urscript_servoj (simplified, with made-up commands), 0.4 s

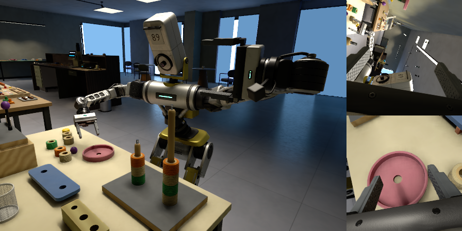R joints 108 121 -117 117 -54 66 -78, 280 -370 113, 35 68 -64, 89 -46 0, 76. L joints -55 129 51 38 26 108 -161, 479 343 499, -1 -100 2, 14 2 99, 110. Torso joints 279. Base. Camera 972 534 533, -83 -47 -28, -50 87 2
right: servoj([1.8800, 2.1100, -2.0426, 2.0409, -0.9499, 1.1531, -1.3537])
right: rq_move(78)
left: servoj([-0.9576, 2.2470, 0.8907, 0.6701, 0.4491, 1.8904, -2.8082])
left: rq_move(0)
set_torso([0.279])
set_base([0.000, 0.000, 0.0000])

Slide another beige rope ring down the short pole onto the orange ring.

right: servoj([1.8913, 2.2042, -1.9904, 1.7670, -0.9109, 1.3062, -1.5030])
right: rq_move(74)
set_base([0.000, 0.000, -0.0003])
